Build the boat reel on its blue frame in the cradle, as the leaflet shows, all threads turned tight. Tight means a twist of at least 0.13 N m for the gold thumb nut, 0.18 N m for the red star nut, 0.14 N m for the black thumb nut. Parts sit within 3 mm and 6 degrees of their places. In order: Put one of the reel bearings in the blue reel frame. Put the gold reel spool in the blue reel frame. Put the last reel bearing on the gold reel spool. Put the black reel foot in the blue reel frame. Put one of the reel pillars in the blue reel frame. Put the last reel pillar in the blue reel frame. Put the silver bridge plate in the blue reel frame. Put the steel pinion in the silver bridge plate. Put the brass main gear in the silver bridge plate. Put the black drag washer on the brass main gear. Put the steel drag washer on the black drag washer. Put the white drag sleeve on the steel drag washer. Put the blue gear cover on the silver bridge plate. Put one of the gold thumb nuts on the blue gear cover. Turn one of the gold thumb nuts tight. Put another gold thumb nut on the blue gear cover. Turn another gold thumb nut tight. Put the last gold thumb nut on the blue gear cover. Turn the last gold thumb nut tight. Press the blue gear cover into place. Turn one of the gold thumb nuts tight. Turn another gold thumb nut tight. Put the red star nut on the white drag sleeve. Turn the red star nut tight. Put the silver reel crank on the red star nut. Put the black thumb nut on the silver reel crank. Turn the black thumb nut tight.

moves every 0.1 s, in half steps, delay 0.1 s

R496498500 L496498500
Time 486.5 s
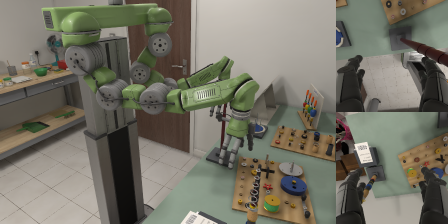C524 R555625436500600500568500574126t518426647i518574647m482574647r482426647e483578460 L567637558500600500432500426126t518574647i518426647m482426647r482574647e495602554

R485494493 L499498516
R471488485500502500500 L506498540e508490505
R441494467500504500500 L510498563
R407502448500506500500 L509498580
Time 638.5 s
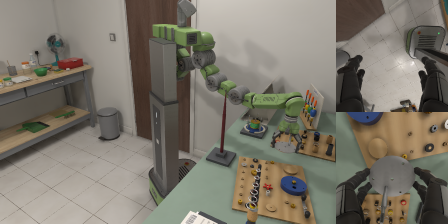C524 R645674532500600500414500550095t519445647i518556647m482557648r482444648e594623589 L471671791500600500541500409126t518574647i518426647m482426647r482574647e510633730

B509564510
R498502494500500500500 B509561509
B508555508
B507547507
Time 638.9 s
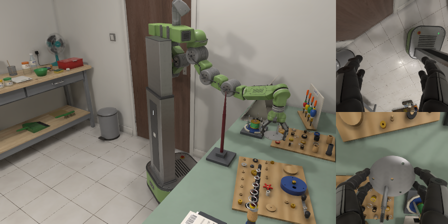C524 R641674560500600500412500548095t519445647i518556647m482557648r482444648e590623616 L461671814500600500543500410126t518574647i518426647m482426647r482574647e502632754

R500500500 B506536505
B504523503
B501510501
hold
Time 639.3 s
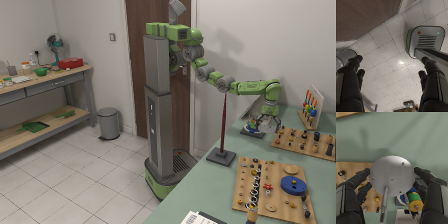C524 R639673573500600499412501547095t519445647i518556647m482557648r482444648e587623628 L456672825500600499544499410126t518574647i518426647m482426647r482574647e498632765

R499504490
hold
hold
hold
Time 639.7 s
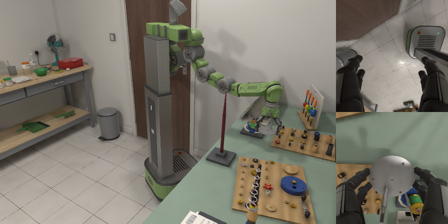C524 R640675570500600500412500547095t519445647i518556647m482557648r482444648e587623627 L457670823500600500544500410126t518574647i518426647m482426647r482574647e498632764

R497472514500512500500
R497456518500528500500
R496452528500554500500
R494460540500576500500
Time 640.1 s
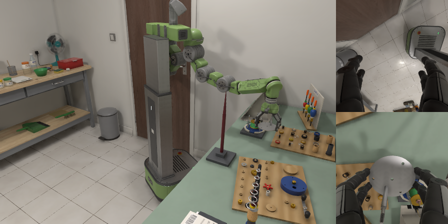C524 R639669574500600499419501559095t519445647i518556647m482557648r482444648e587622628 L456671824500600500544500410126t518574647i518426647m482426647r482574647e498632764

R495464550502592500500
R495466556502598500500
R493478558502602500500
R493490558502602500500
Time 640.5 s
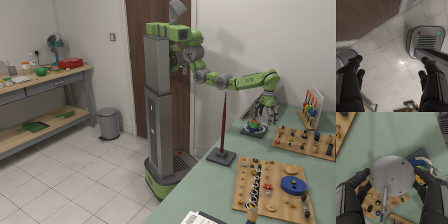C524 R639662584501600499472501596095t519445647i518556647m482557648r482444648e585619635 L456671824500600500544500410126t518574647i518426647m482426647r482574647e498632764

R495498556502602500500
R495500556502602500500
R495502556502602500500
R495502556502600500500
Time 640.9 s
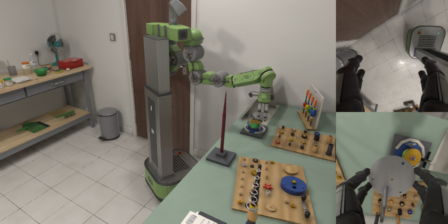C524 R638662597501600499551500586095t519445647i518556647m482557648r482444648e579617645 L456671824500600500544500410126t518574647i518426647m482426647r482574647e498632764

R493500556502600500500e482494535
R493500556502600500500
R495502552502596500500
R495506548502588500500e485500527
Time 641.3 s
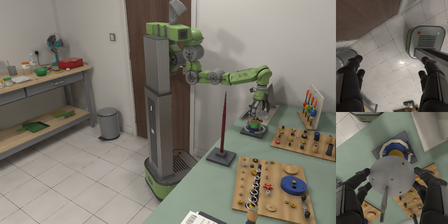C524 R637662607501600499592500539095t519445647i518556647m482557648r482444648e576616651 L456671824500600500544500410126t518574647i518426647m482426647r482574647e498632764

R496512536502566500500e489516519
R497518524500542500500
R499518510500520500500
R498512504
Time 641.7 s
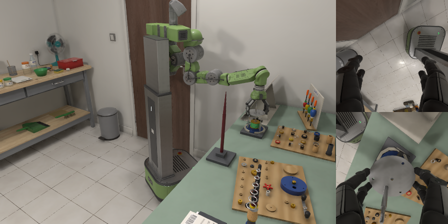C524 R636666613500600499600500498095t519445647i518556647m482557648r482444648e573618656 L456671824500600500544500410126t518574647i518426647m482426647r482574647e498633764

R498504500502500500500
R498500500 L498500500
R498498500500500500500
hold
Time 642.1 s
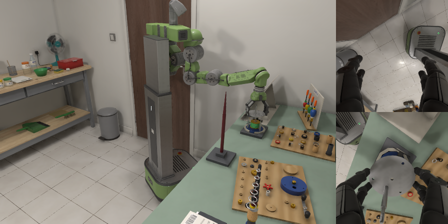C524 R636667613500600500600500497095t519445647i518556647m482557648r482444648e573619656 L456671824500600500544500410126t518574647i518426647m482426647r482574647e498633764

R498498502
R498502502500498500500
R500508502500496500500
R500512502
R500510502
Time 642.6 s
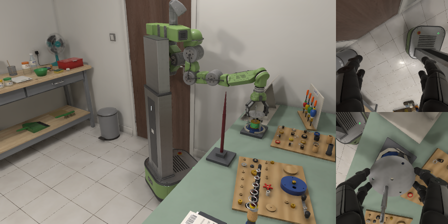C524 R636668614500600500600500498095t519445647i518556647m482557648r482444648e573619656 L456671824500600500544500410126t518574647i518426647m482426647r482574647e498633764

R498508502
R498506500
hold
hold
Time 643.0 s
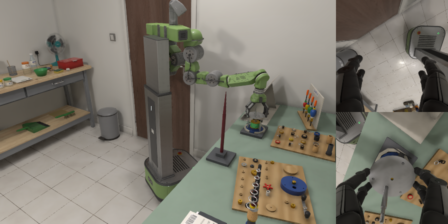C524 R637671614500600500600500499095t519445647i518556647m482557648r482444648e573620656 L456671824500600500544500410126t518574647i518426647m482426647r482574647e498633764

R498496502
hold
R498500502
R498508500
R498520500
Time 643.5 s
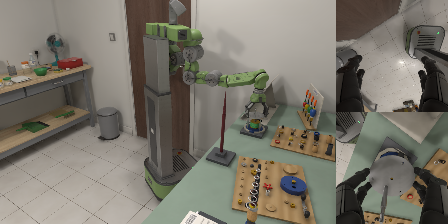C524 R637671614500600500600500498095t519445647i518556647m482557648r482444648e573621656 L456671824500600500544500410126t518574647i518426647m482426647r482574647e498633764

R498532500
R498538502
R498528502
R498514500
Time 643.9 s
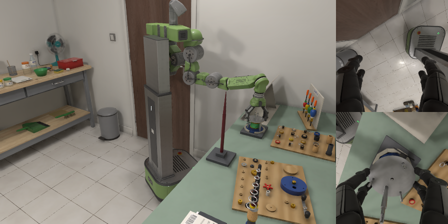C524 R637678614500600500600500498095t519445647i518556648m482557648r482444648e573624656 L456671824500600500544500410126t518574647i518426647m482426647r482574647e498633764

R498502500
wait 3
Rt500508501i500488501m500487501r500513501
Rt500501500i500500501m500500501r500500501
Rt500499500i500501500m500501500r500499500
R498500502t500498500i500501500m500501500r500499500
Rt500498500i500501500m500501500r500498500
Rt500497500i500502500m500502500r500497500
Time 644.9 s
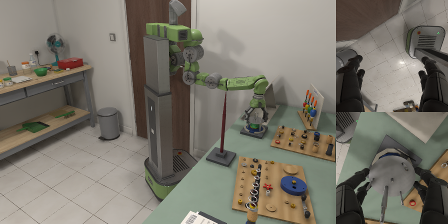C524 R637679614500600500600500499101t519442647i518559648m482560648r482440648e573625656 L456671824500600500544500410126t518574647i518426647m482426647r482574647e498633764

R498498500t500498500m500502500
Rt500497500
Rr500500499
Ri500501499m500501499r500500499
Rt499499499i500502499r500499499
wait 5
R498500500
hold
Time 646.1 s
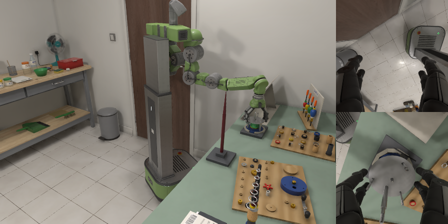C524 R637679614500600500600500499107t518438646i518562647m482561647r482439647e573625656 L456671824500600500544500410126t518574647i518426647m482426647r482574647e498633764

hold
hold
R498478500
R498458498t500504500i500498500m500498500r500503500
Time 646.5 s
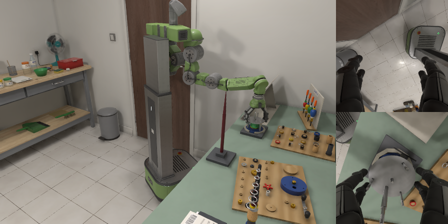C524 R636678614500600500600500499107t518438646i518562647m482561647r482438647e573624656 L456671824500600500544500410126t518574647i518426647m482426647r482574647e498633764

R496448494500498500500t500510500i500492500m500492500r500508500
R491450488500494500500t500513500i500488500m500488500r500512500
R487454479500492500500i500488500m500488500r500512500
R480462469500488500500i500488500m500488500r500512500
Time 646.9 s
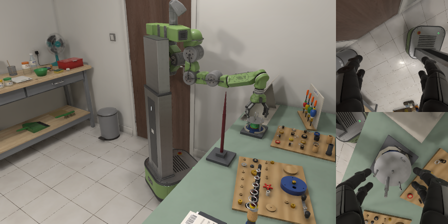C524 R635668611500600500600500502085t518450646i518551647m482551647r482449647e573619655 L456671824500600500544500410126t518574647i518426647m482426647r482574647e498633764

R478470461500486500500t500503500i500488500m500488500r500512500
R476476457500484500500t500504500i500488500m500488500r500512500
R476482457500484500500t500506500i500488500m500488500r500512500
R476486457500484500500t500508500i500488500m500488500r500512500
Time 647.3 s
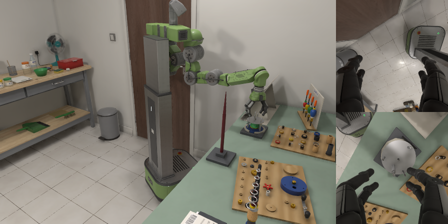C524 R631663602500600500599500513067t518455646i518538647m482538647r482462647e573617651 L456671824500600500544500410126t518574647i518426647m482426647r482574647e498633764

R476492457500486500500t500509500i500488500m500488500r500512500
R476498457498486500500t500511500i500488500m500488500r500512500
R476504457498484500500t500512500i500488500m500488500r500511500
R476508457500484500500t500512500i500495500m500495500r500505500
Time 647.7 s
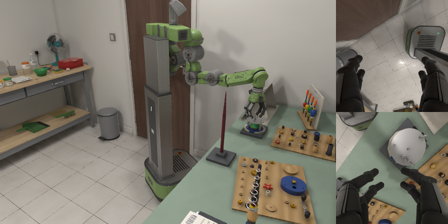C524 R626663593500600500597500524041t518467647i518524647m482524647r482476647e572617646 L456671824500600500544500410126t518574647i518426647m482426647r482574647e498633764

R476510457500484500500t500512500i500495500m500495500r500505500
R476510457498484500500t500501500i500496499m500496499r500504499
R476510459498484500500t500505498i500487496m500487496r500513496
R476510459498486500500t500504500i500499500m500499500r500501500
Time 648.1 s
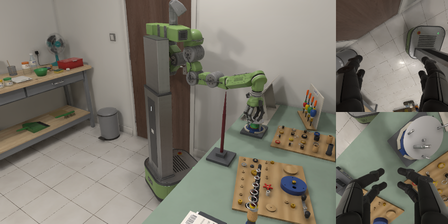C524 R622665585500600500594500534028t518475647i518519646m482519646r482481646e572618642 L456671823500600500544500410126t518574647i518426647m482426647r482574647e498633764

R476510459500486500500t500506499i500495499m500495499r500505499
R476508457500484500500t500510497i500489496m500490496r500511496
R476510457498484500500t500501501i500504501m500504501r500496501
R476510459498484500500
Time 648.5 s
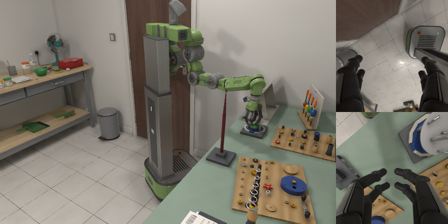C524 R617667575500600500589500545009t518484644i518509643m482510643r482491643e572619635 L456671823500600500544500410126t518574647i518426647m482426647r482574647e498632764

R476512461498486500500
R478514465498488500500
R485522475500490500500
R489526483
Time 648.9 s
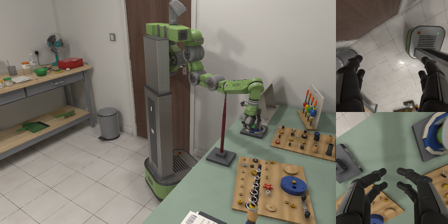C524 R613670568500600500585500553022t518481647i518519646m482519646r482481646e571620632 L456671823500600500544500410126t518574647i518426647m482426647r482574647e498633764

R496518492498498498500
R498506500498498500500
hold
R498498502500500500500
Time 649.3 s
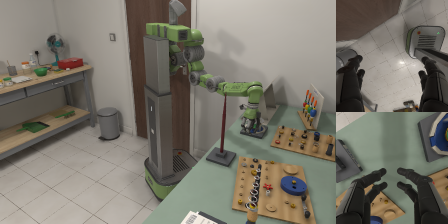C524 R612674566500600500584500555023t518481647i518519646m482519646r482481646e571622630 L456671824500600500544500410126t518574647i518426647m482426647r482574647e498633764

B500499499
B505493493
B515484481
B526473467
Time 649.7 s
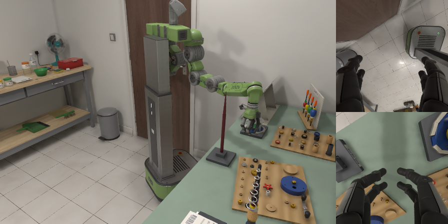C524 R611673564500600500585500553023t518481647i518519646m482519646r482481646e571622629 L459671824500600500543500410126t518574647i518426647m482426647r482574647e499633764

B534464456
B539457450
B541455448
R500502498 B539457450
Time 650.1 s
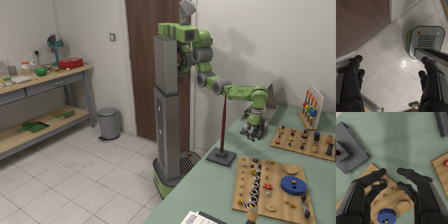C524 R612674543500600500591500542023t518481647i518519646m482519646r482481646e578622615 L494671820500600500531500405126t518574647i518426647m482426647r482574647e523632756

B534463455
B526471465
B516482478
hold
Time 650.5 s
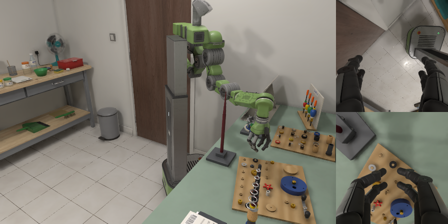C524 R609675523500600500595500531023t518481647i518519646m482519646r482481646e584622597 L525671811499600500519500402126t518574647i518426647m482426647r482574647e548633745

hold
hold
hold
hold
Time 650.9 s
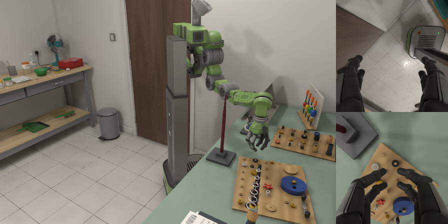C524 R607673523500600499595500530023t518481647i518519646m482519646r482481646e585622595 L525671812500600500519500402126t518574647i518426647m482426647r482574647e550633744

hold
hold
hold
hold
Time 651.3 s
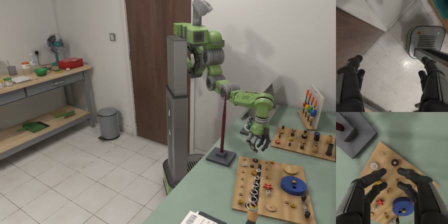C524 R608674522500600500595500530023t518481647i518519646m482519646r482481646e585622595 L526671811500600500519500402126t518574647i518426647m482426647r482574647e550633743

R496494499500486500500
R497496492500468500500
R496510482500440500500
R494524477500416500500
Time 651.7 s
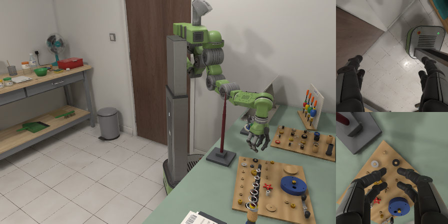C524 R608674521500600500589500545023t518481647i518519646m482519646r482481646e585622594 L526671812500600500519500402126t518574647i518426647m482426647r482574647e550633743

R493534473500404500500
R494538475497406499500
R494546481497428499500
R494550489497454499500
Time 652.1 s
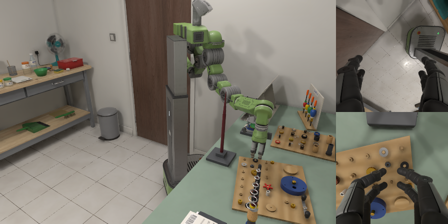C524 R607681515500600500544500590023t518481647i518519646m482519646r482481646e585625589 L526671811500600500519500402126t518574647i518426647m482426647r482574647e550632743

R497534497498476501500
hold
hold
R501498502
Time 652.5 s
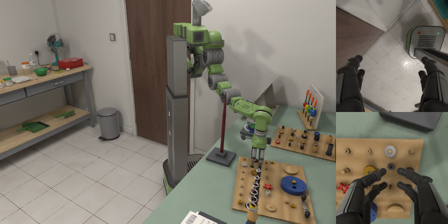C524 R606687514500600500530500596023t518481647i518519646m482519646r482481646e585628588 L526671811500600500519500402126t518574647i518426647m482426647r482574647e550633743

R498500501e500488500
R498508501e499492498 Le501496497
R498518501
R501532502
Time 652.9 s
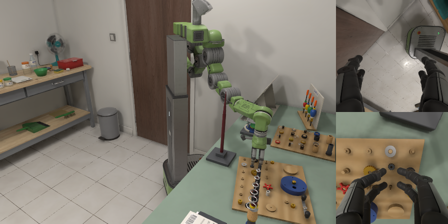C524 R606689514500600500530500595023t518481647i518519646m482519646r482481646e585627588 L526671811500600500519500402126t518574647i518426647m482426647r482574647e550632743

R499532498
R500526500
R498516501t500503500i500498500m500498500r500502500
Rt500506500i500495500m500495500r500504500
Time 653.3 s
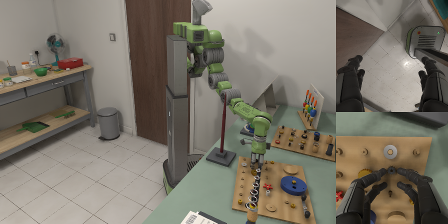C524 R606695513500600500530500595022t518481647i518519646m482519646r482481646e585629588 L526671811500600500519500402126t518574647i518426647m482426647r482574647e550632743

hold
Rt500506500i500495500m500495500r500505500
Rt500501500i500498500m500495500r500505500
Ri500500499m500495500
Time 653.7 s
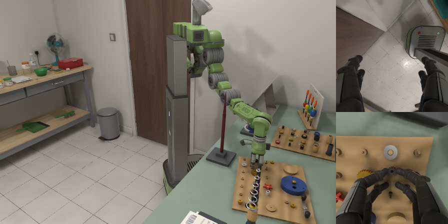C524 R606695513500600500530500595014t518486647i518516647m482514647r482485646e585629588 L526671811500600500519500402126t518574647i518426647m482426647r482574647e550632743

Ri500500499m500495500r500505500
Rm500495500r500505500
Rm500495500r500505500
Rm500495500r500505500
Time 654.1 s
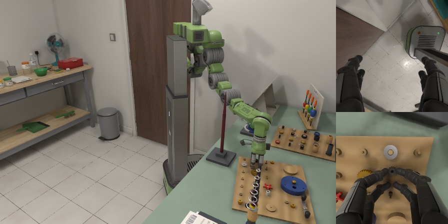C524 R606696513500600500530500595015t518486647i518517646m482508647r482491647e585629588 L526671811500600500519500402126t518574647i518426647m482426647r482574647e550632743

Rt500502499m500499500r500501500
Rt500506498i500494498m500495497r500505497
Rt500509497i500490497m500491495r500509495
Rt500507497
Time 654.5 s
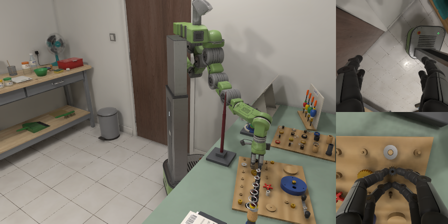C524 R606696513500600500530500595012t518488646i518516646m482506646r482493646e585629588 L526671811500600500519500402126t518574647i518426647m482426647r482574647e550632743

Ri500489496m500491496
hold
hold
Rt500507498
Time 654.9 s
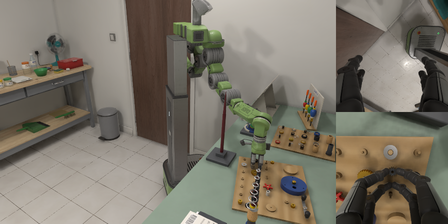C524 R606695513500600500530500595012t518488646i518515646m482505646r482494646e585629588 L526671811500600500519500402126t518574647i518426647m482426647r482574647e550632743

hold
R501498504
hold
hold
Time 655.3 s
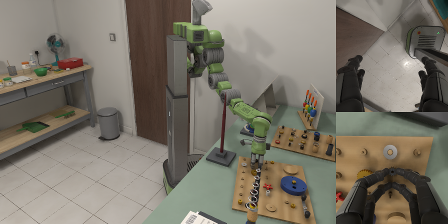C524 R606695514500600500530500595011t518488647i518515646m482505646r482494646e585629588 L526671811500600500519500402126t518574647i518426647m482426647r482574647e550632743

R499498503
hold
R499496503
R499488503
R499474503500498500500
R501452504500486500500
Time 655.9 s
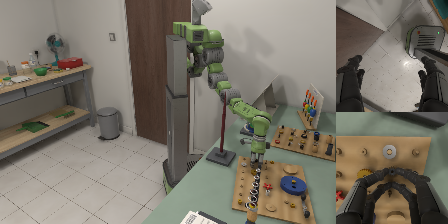C524 R606693514500600500529500596011t518488647i518515646m482505646r482494646e585628588 L526671811500600500519500402126t518574647i518426647m482426647r482574647e550632743

R502434506500470500500
R506430511500442500500
R508438516500418500500
R509446520500406500500
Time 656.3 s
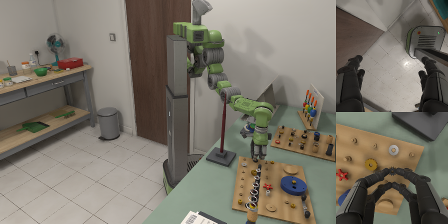C524 R607682515500600499500501600011t518488647i518515646m482505646r482494646e585626589 L526671811500600500519500402126t518574647i518426647m482426647r482574647e550632743

R506454519501408502500
R504470513501428502500
R503488509502454499500
R502498506502478499500
